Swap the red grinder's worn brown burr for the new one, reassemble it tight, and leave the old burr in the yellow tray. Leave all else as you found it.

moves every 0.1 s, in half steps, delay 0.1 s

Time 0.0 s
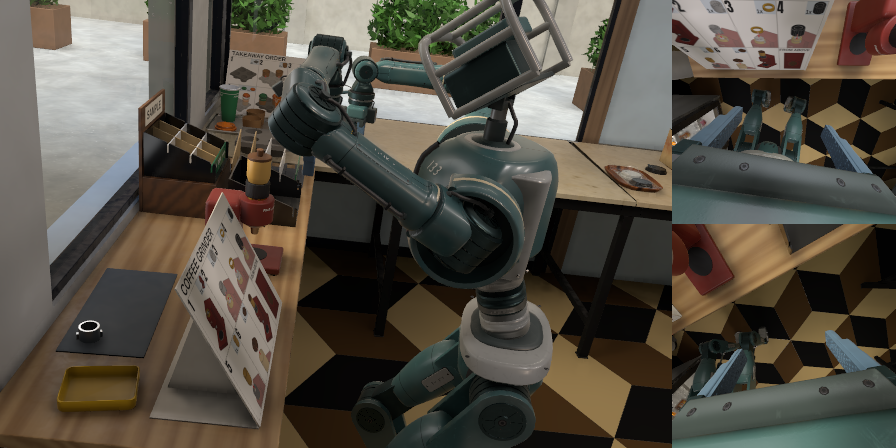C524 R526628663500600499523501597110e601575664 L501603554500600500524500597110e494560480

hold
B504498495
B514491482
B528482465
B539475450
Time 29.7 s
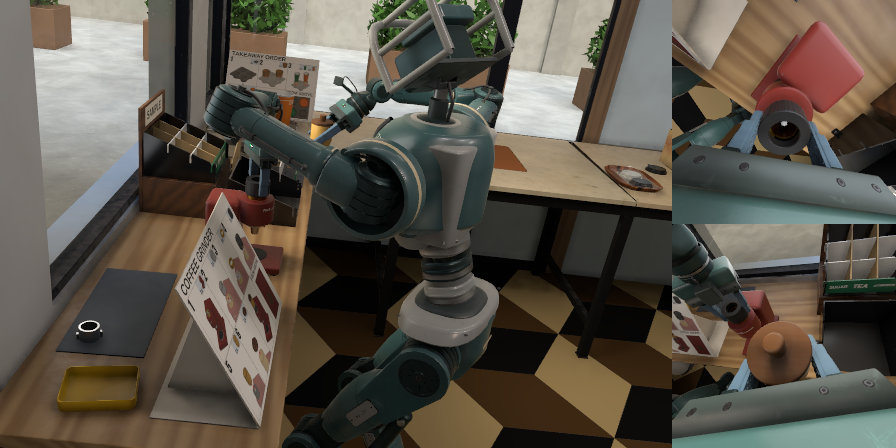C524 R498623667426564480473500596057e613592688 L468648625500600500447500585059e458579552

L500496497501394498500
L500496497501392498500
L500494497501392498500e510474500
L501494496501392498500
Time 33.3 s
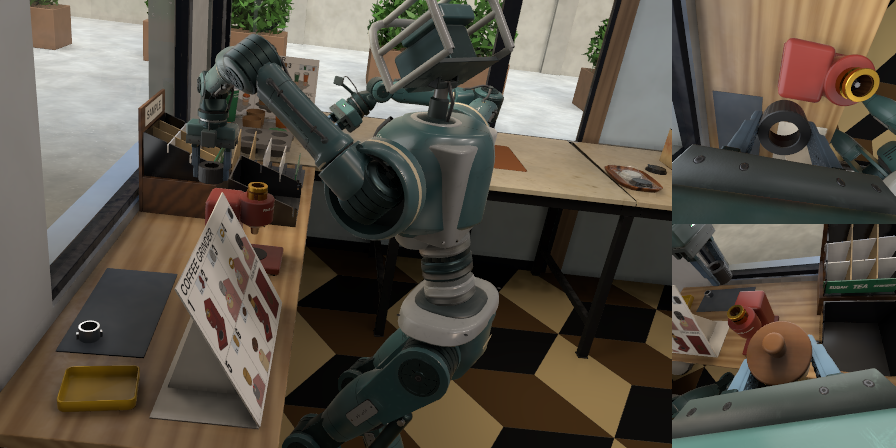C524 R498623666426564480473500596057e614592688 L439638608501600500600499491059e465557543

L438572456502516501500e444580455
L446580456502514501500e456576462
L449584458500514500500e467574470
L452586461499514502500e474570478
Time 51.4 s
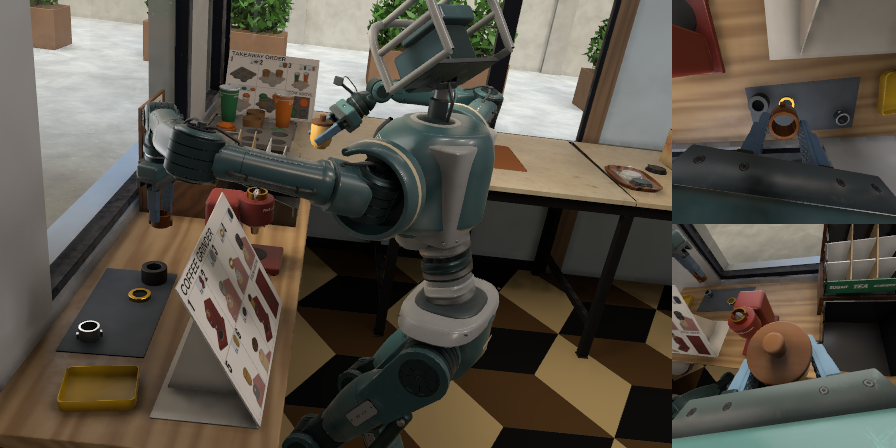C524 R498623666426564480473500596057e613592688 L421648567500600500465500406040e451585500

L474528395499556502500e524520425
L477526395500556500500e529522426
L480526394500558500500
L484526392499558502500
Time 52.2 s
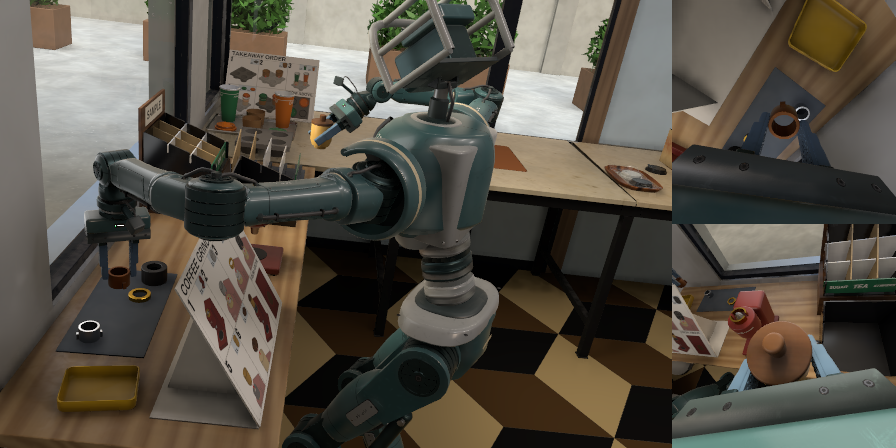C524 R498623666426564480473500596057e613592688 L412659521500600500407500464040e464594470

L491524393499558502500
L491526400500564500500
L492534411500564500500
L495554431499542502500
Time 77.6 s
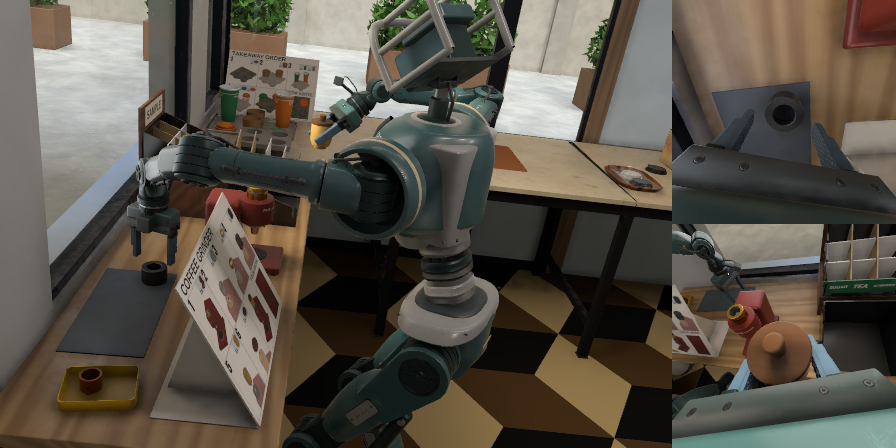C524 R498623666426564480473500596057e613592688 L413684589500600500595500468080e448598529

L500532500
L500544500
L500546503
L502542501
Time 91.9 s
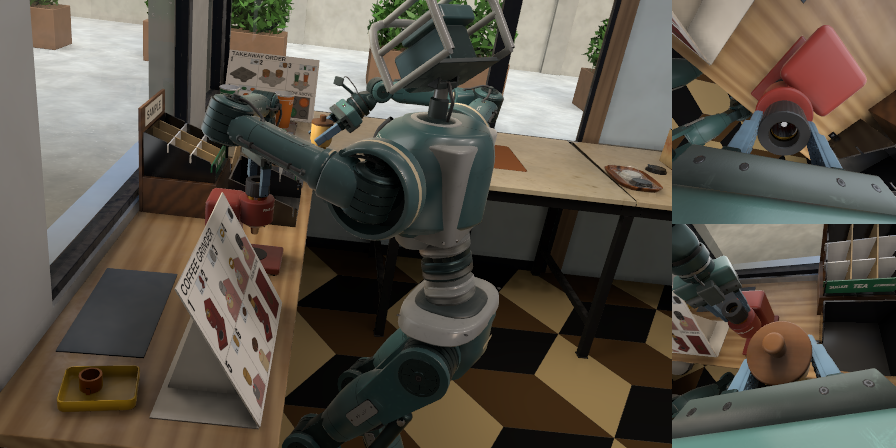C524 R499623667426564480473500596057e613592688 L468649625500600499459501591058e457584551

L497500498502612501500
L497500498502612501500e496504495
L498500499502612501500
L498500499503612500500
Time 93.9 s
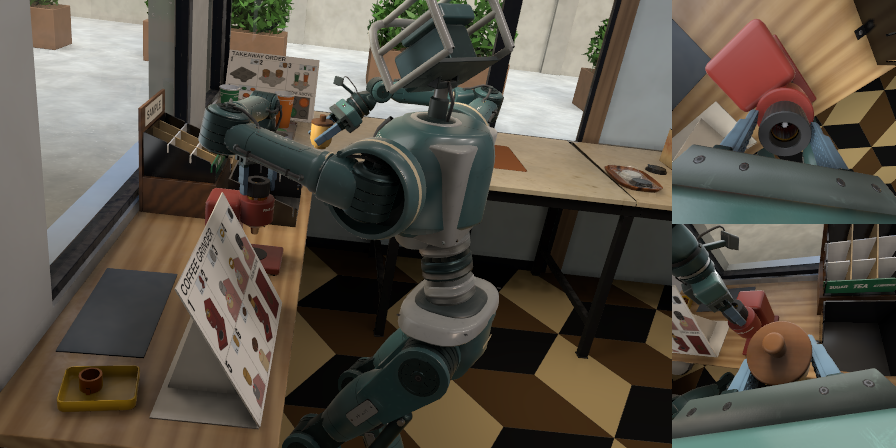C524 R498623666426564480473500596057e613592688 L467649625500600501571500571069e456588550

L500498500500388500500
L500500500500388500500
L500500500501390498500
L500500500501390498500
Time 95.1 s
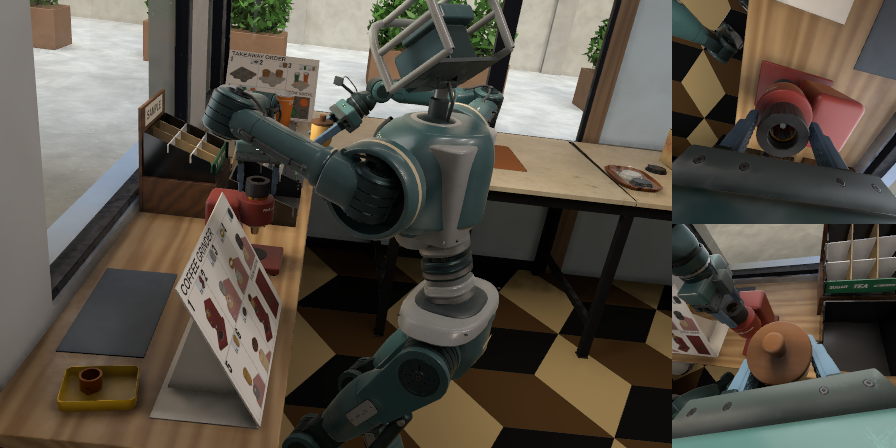C524 R498623666426564480473500596057e613592688 L467649625500600500401500489069e458580551

L500500500501388498500
L500500500501390498500
L500500500498390499500
L500500500498390499500e512476507
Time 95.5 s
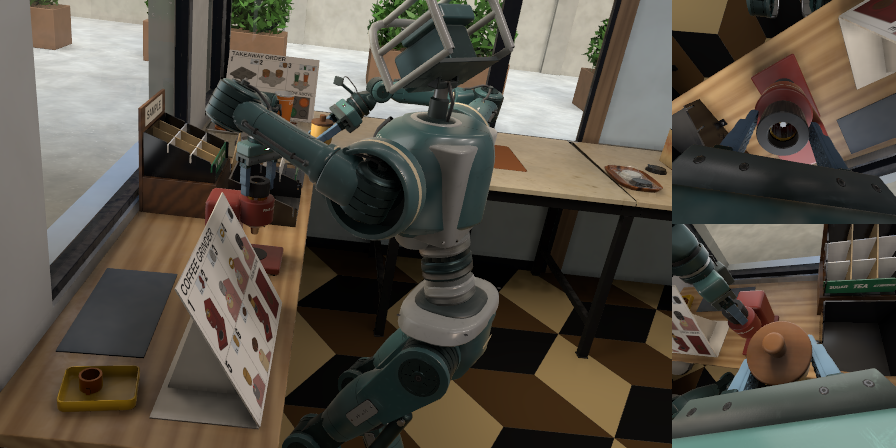C524 R498623666426564480473500596057e613592688 L467649625500600500441501420069e459576551

L500498500500396500500
L500498500500434500500
L500500500
hold
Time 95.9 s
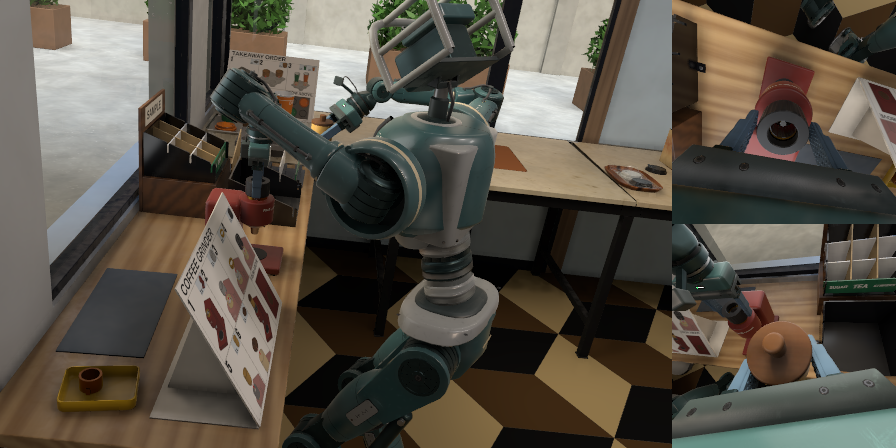C524 R499623666426564480473500596057e613592688 L467649625500600500505500400069e461572553

L500500500500500500476
hold
hold
hold
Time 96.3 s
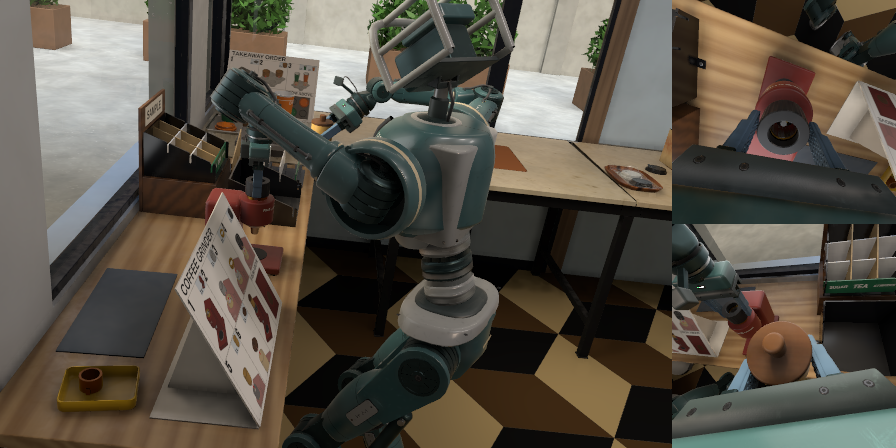C524 R499623666426564480473500596057e613592688 L467649625500600500507500400061e461572553

hold
hold
L501500498500508500500
L501500498500546500500
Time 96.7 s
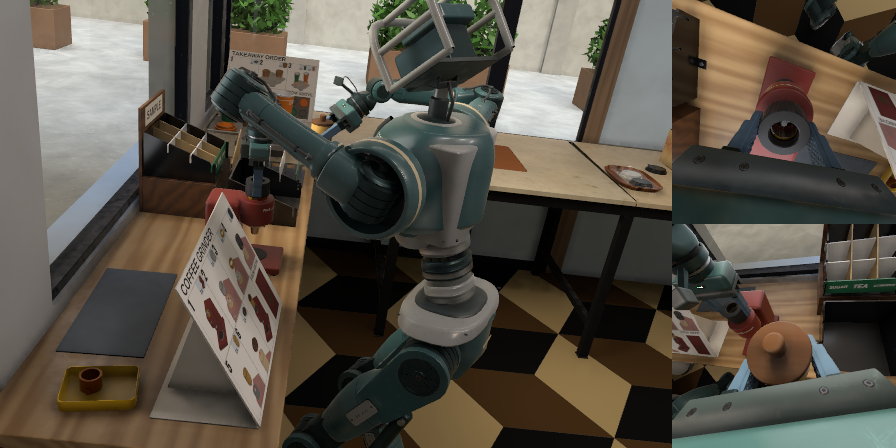C524 R498623667426564480473500596057e613592688 L467649625500600500506500400059e461572553

L501500498500588500500
L501500498500608500500
L500500497499612502500
L500500497499612502500
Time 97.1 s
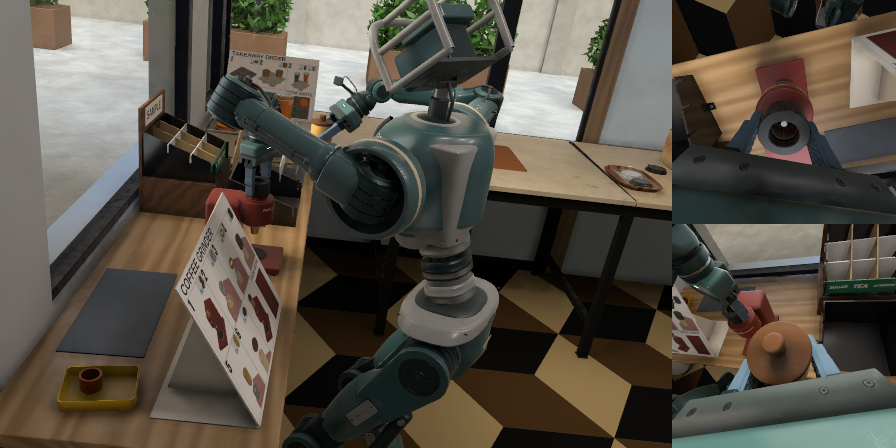C524 R498623667426564480473500596057e613592688 L467649625501600500447500415059e460575552

L500500497502612501500
L500500497502612501500
L500500497500612503500e495512496
L498502496500612503500
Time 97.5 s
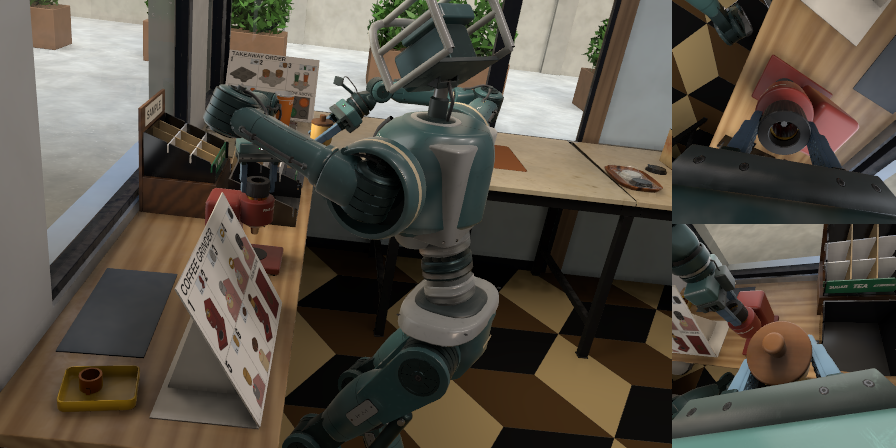C524 R498623667426564480473500596057e614592688 L468649625500600500402500481059e458580552

L498502496499612502500
L498502496500612503500
L498502496500612503500
L498502496500614503500e496506495
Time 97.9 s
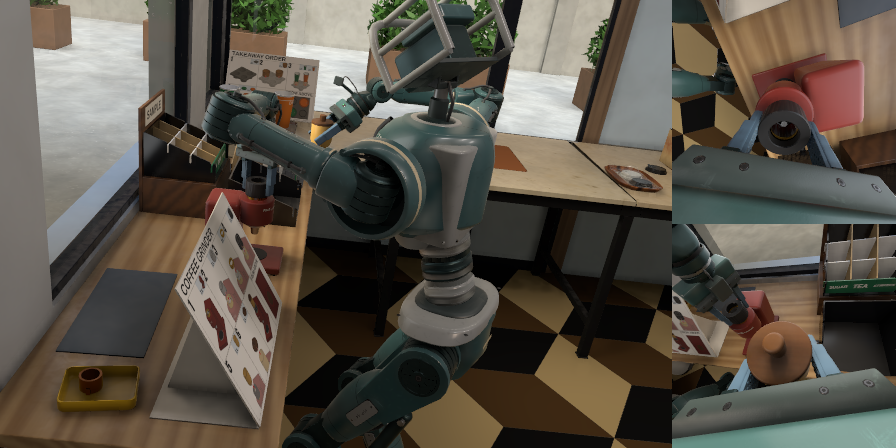C524 R499623667426564480473500596057e613592688 L468649625501600500419501559059e457583551

L498502496500612503500
L497502498502612501500
L497502498502612501500
L497502498502612501500
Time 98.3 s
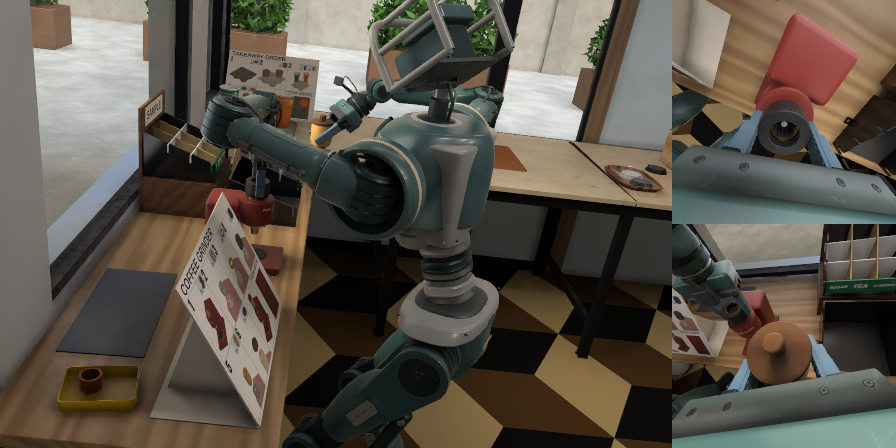C524 R499623667426564480473500596057e613592688 L468649625500600499489501599059e456585551

L497502498502612501500
L497502498502612501500
L497502498503612500500e496504495
L497502498503612500500
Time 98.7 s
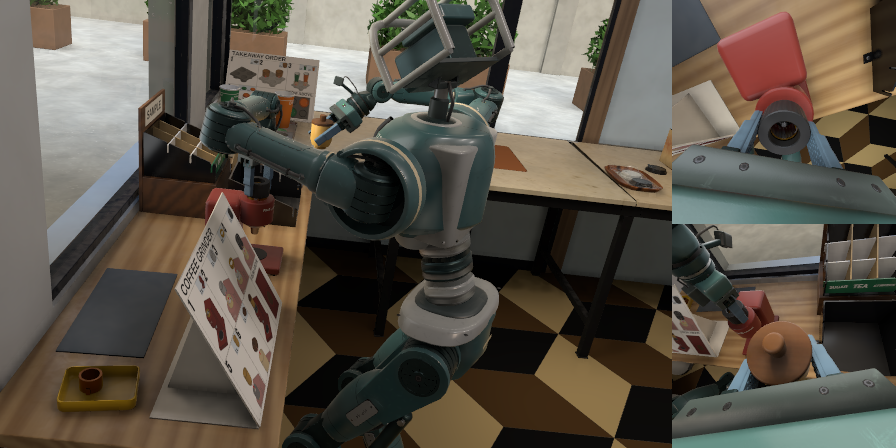C524 R499623667426564480473500596057e613592688 L468649625500600499565501576059e456588551

L498502499503606500500
L498502499503568500500
hold
hold
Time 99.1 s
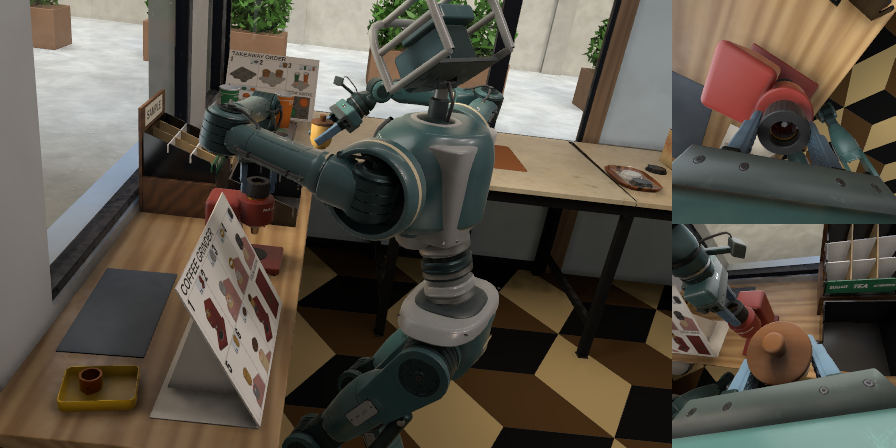C524 R499623667426564480473500596057e613592688 L468649625499600500597501526059e456589551

hold
L498500499501500498510
hold
hold
hold
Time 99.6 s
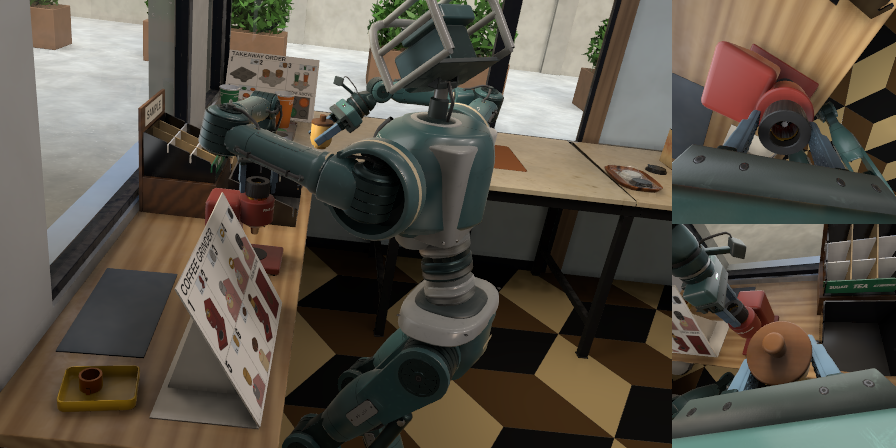C524 R499623666426564480473500596057e613592688 L467649625500600500597500526069e455589550

L500500500500476500500
L500500500500432500500
L499500502500402500500
L500500500500392500500
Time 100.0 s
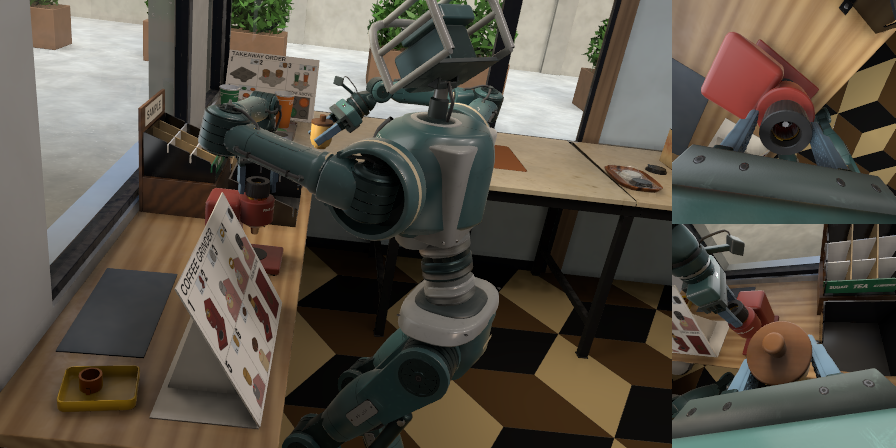C524 R498623666426564480473500596057e613592688 L467649625500600500588500547069e455589550

L500500500500390500500
L500500500500390500500
L500500500500390500500e504482501
L500500500500390500500
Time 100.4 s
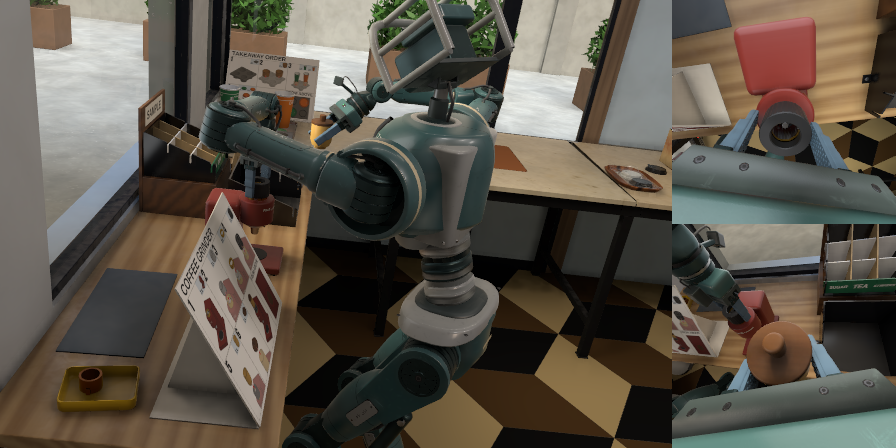C524 R499623666426564480473500596057e613592688 L467649625499600500527500596069e456587551

L500500500500390500500
L500500500501390498500
L500500500502390501500
L500500500500390500500
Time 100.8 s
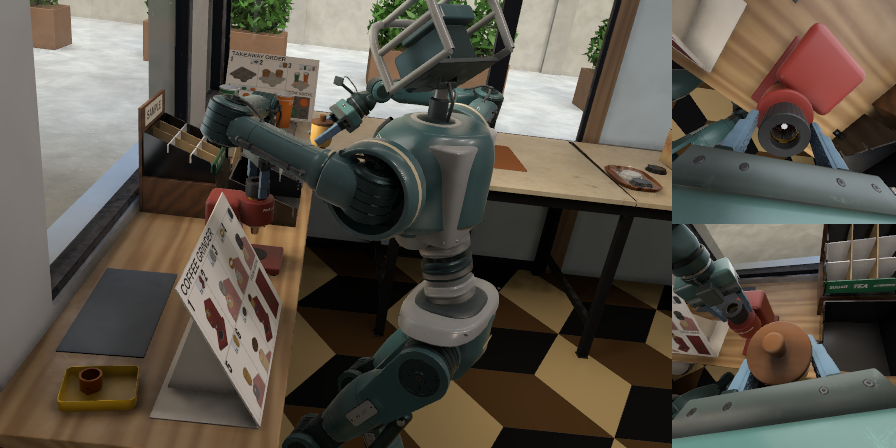C524 R499623666426564480473500596057e613592688 L467649625500600500449500586069e457584551

L502500501500390500500
L500500500500390500500
L500498500500390500500e506480499
L500500500501390498500
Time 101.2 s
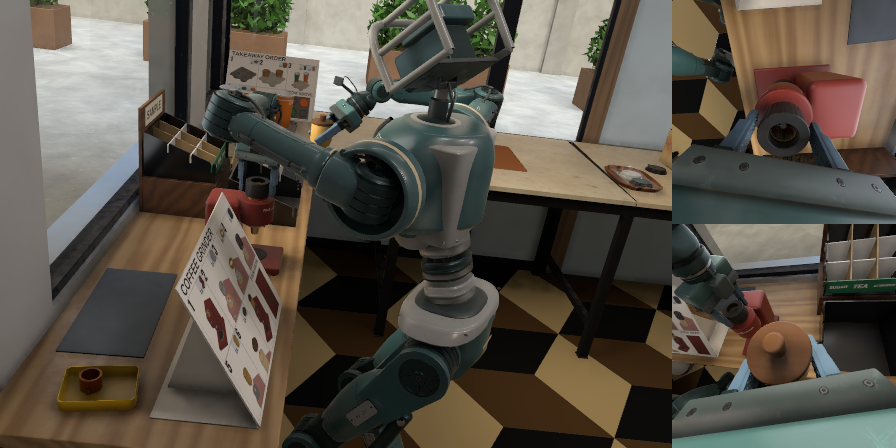C524 R498623666426564480473500596057e613592688 L467649625500600499402500521069e457582551

L500500500501390498500
L500500500500390500500
L500500500500390500500
L502500501500388500500
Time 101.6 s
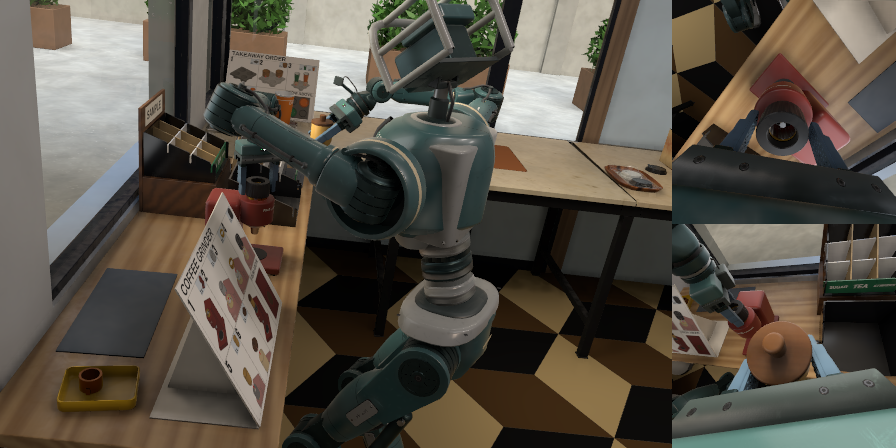C524 R498623666426564480473500596057e613592688 L467649625500600500418500443069e458578552

L502500501500390500500e512476504
L500500500500390500500
L500498500501390498500
L500498500501390498500
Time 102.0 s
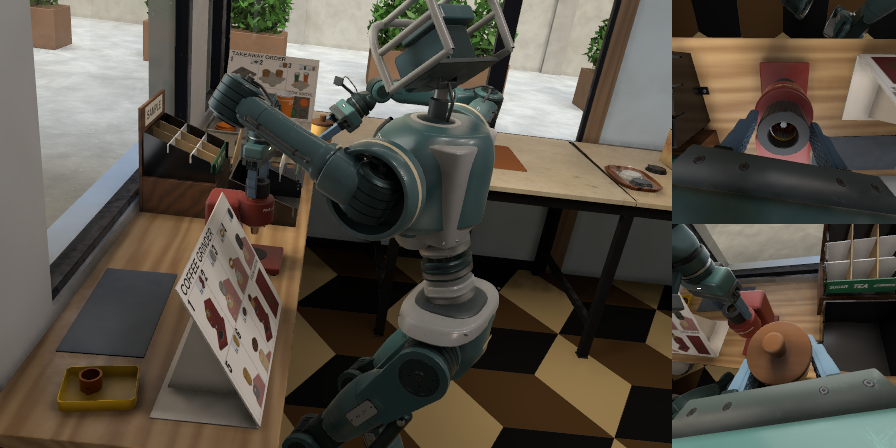C524 R499623666426564480473500596057e613592688 L467649625500600500485500401069e461574552

L500500500498414499500
L500500500498458499500
hold
L500500500500500500500
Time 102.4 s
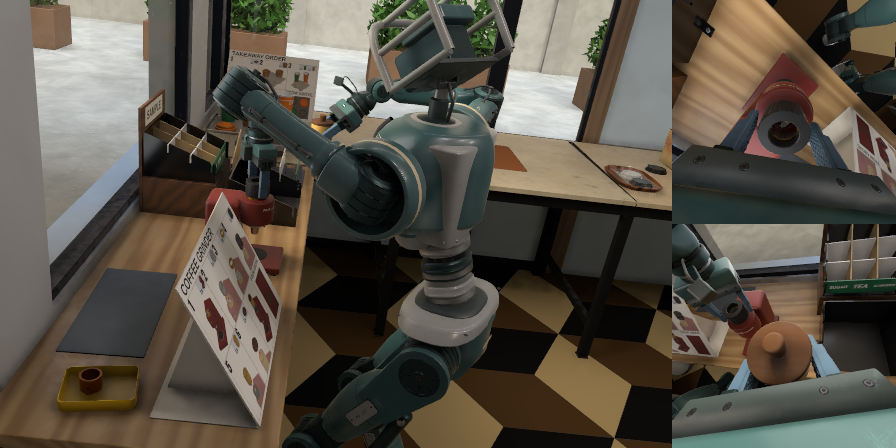C524 R499623667426564480473500596057e613592688 L467649625500600500543500410069e462571553

L500500500500500500476
hold
hold
hold
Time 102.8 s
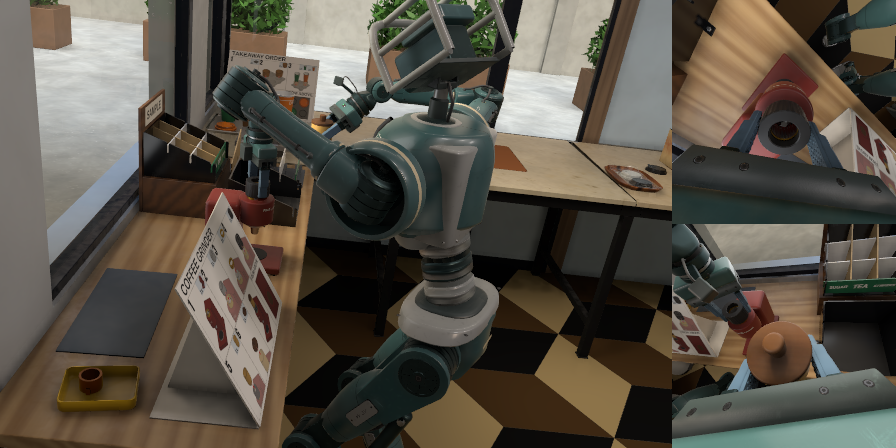C524 R499623666426564480473500596057e613592688 L467649625501600500544500410059e462571553

hold
hold
L501500498500524500500
L501500498500568500500
L501502498500600500500
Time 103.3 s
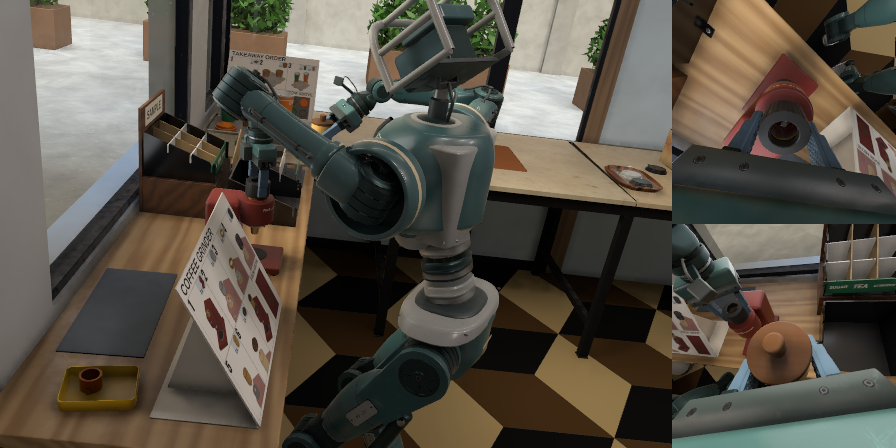C524 R499623667426564480473500596057e613592688 L467649625501600500538500407058e462571553

L501502498502610501500
L501502498502612501500
L500502497502612501500
L500502497502612501500e492514497
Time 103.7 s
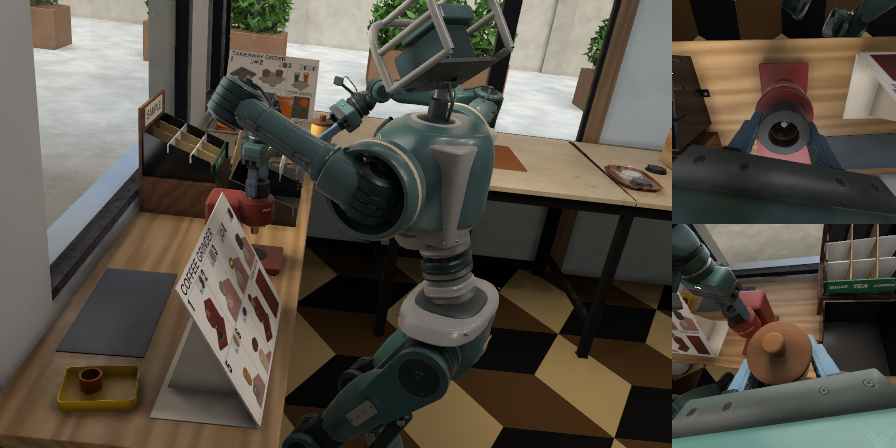C524 R498623667426564480473500596057e613592688 L467649625501600500463500407058e460576552

L500502497502612501500
L500502497500612500500
L500502497500612500500
L498502496499612502500
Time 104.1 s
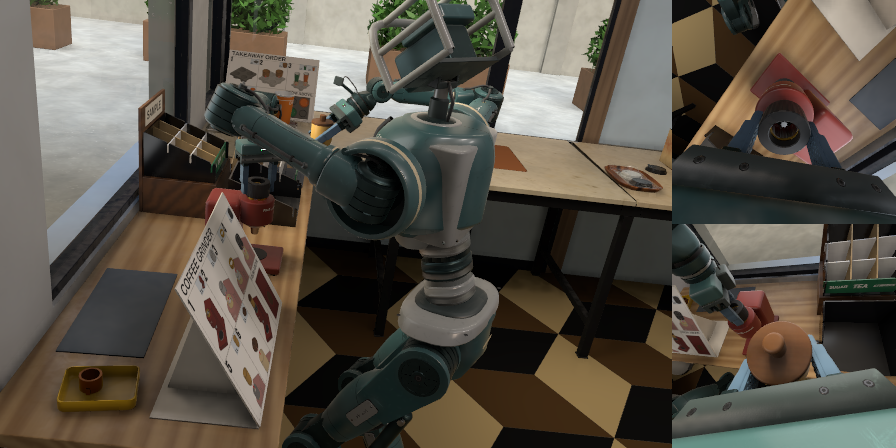C524 R499623667426564480473500596057e613592688 L468649625500600500407500464058e458579552

L498502496500612503500
L498502496500612503500
L498502496500612503500e496506495
L498502496502612501500
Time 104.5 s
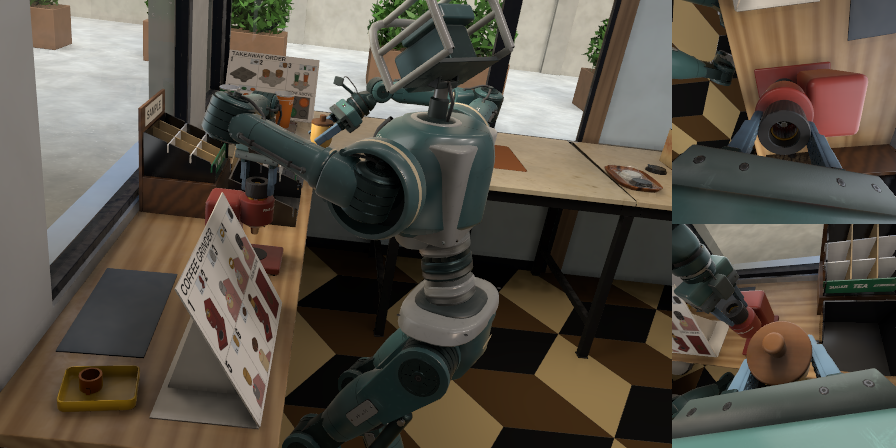C524 R499623667426564480473500596057e613592688 L468649625500600500410501544058e457583551

L498502496502612501500
L497502498502612501500
L497502498502612501500
L497502498502612501500
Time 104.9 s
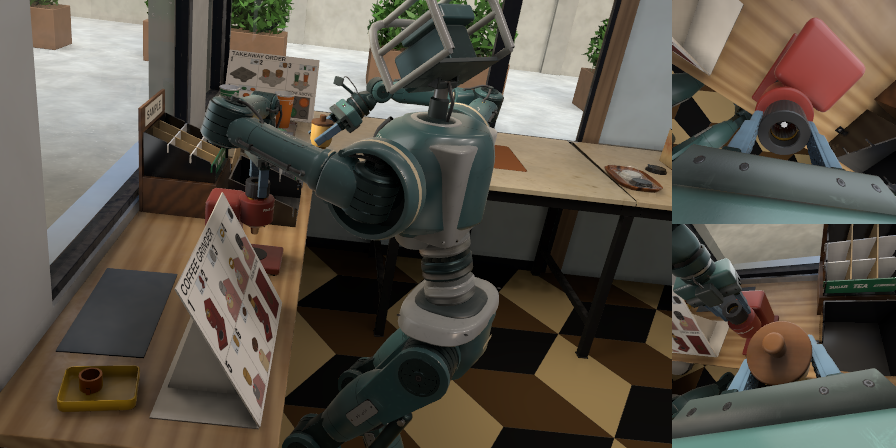C524 R499623667426564480473500596057e613592688 L468649625500600499471501596058e456585551

L497502498502612501500
L497502498502612501500e496506495
L497502498502612501500
L497502498503586500500
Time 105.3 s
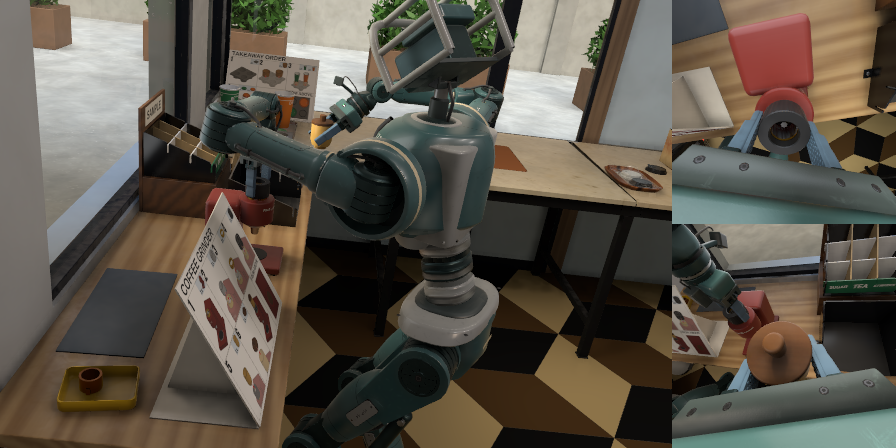C524 R499623667426564480473500596057e613592688 L468649625500600499551501586058e456588551

L498502499503544500500
hold
L500502497500510500500
hold
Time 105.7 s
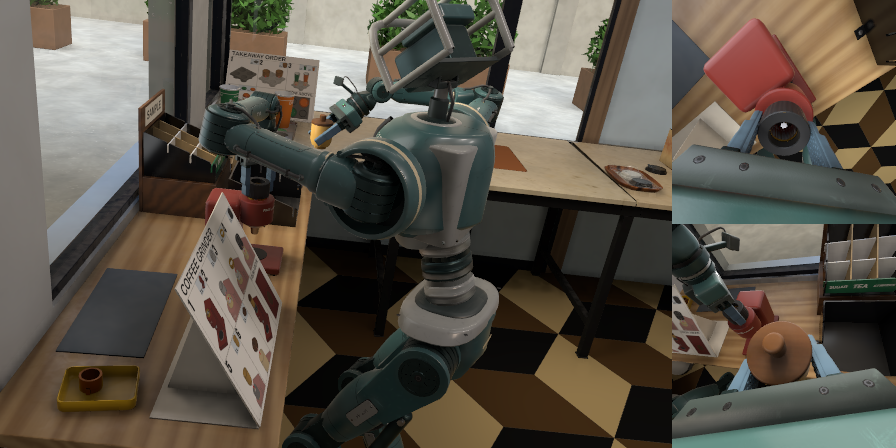C524 R499623667426564480473500596057e613592688 L468649625500600500578500563059e455589551

L500502497500508500500
L500502497500508500519
hold
L498500499
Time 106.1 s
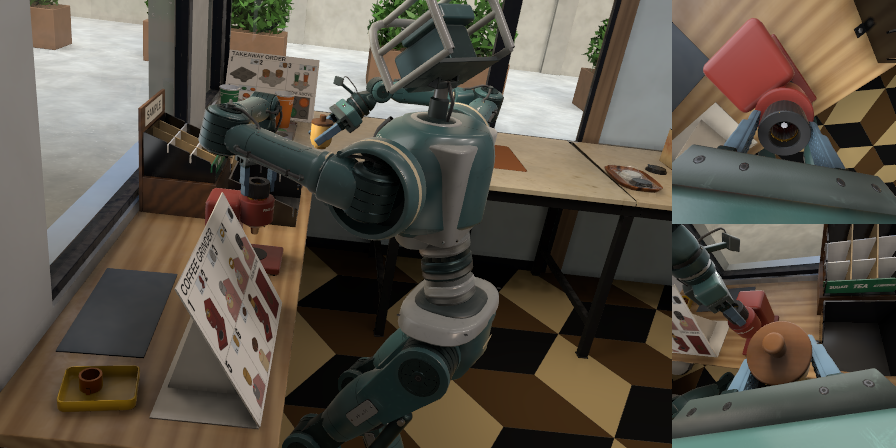C524 R498623666426564480473500596057e613592688 L468650625500600500579500561068e455589551

hold
hold
hold
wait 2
L500478500
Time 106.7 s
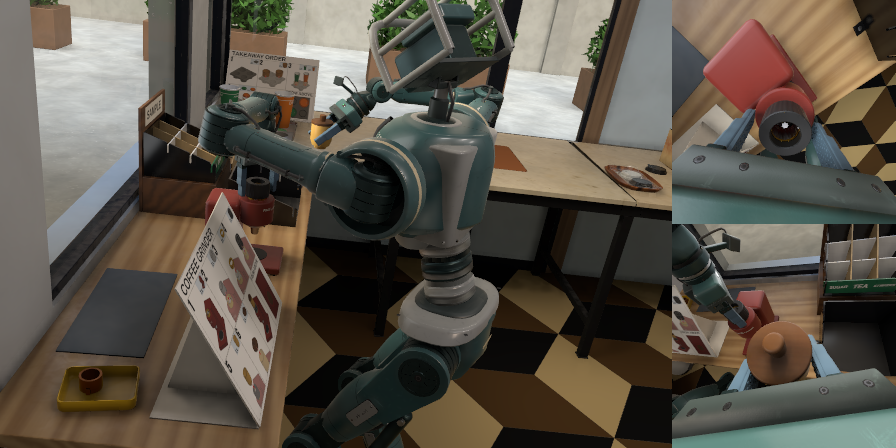C524 R498623666426564480473500596057e613592688 L467649625500600500580500560078e455589550

L500454500
L500426497
L497412488
L488416463
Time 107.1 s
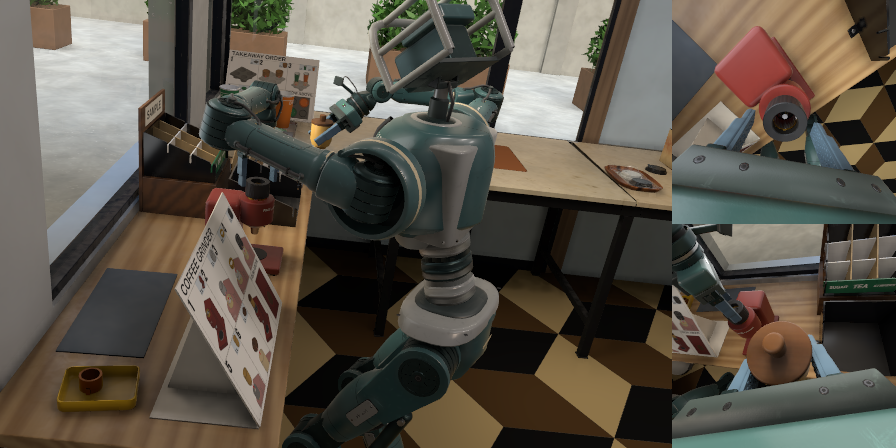C524 R498623666426564480473500596057e613592688 L467640625500600501580500560078e456584550

R497500498 L480432437
R483500482 L472450418e482474421
R466500462 L468462410e482480411
R446500439 L466468406e486488409
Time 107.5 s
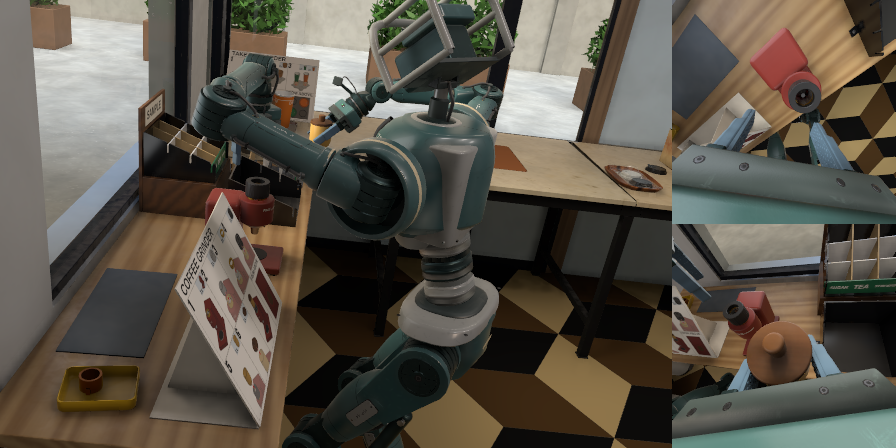C524 R497623665426564480473500596057e612588688 L463625613499600501580500560078e454577538

R432500421502500501500 L467470407e491494410
R427500411e374376467 L469472411e496498416
R426500409e373412466 L472472421e500498424
R428502410e378458475 L479478441
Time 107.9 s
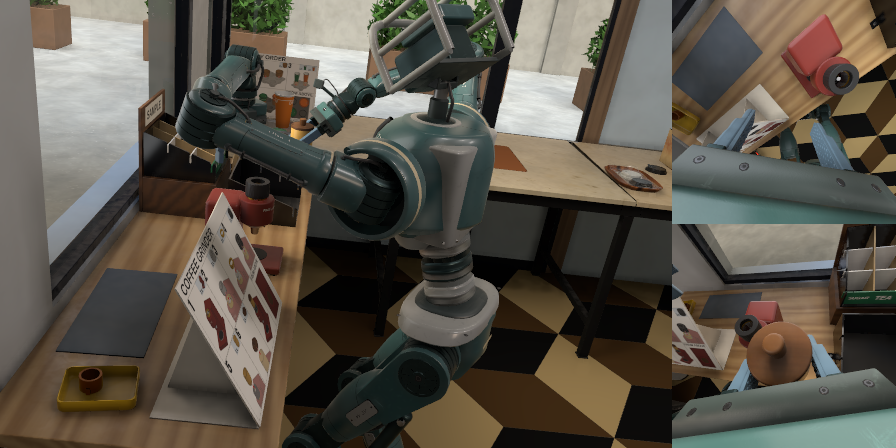C524 R484623650426565481474499596057e591561684 L456619593500600501580500560078e451576519

R428504410e385502493 L486486462
R430508417e392528500 L495494481
R437514427499500502500e401530495 L498498493
R456522449
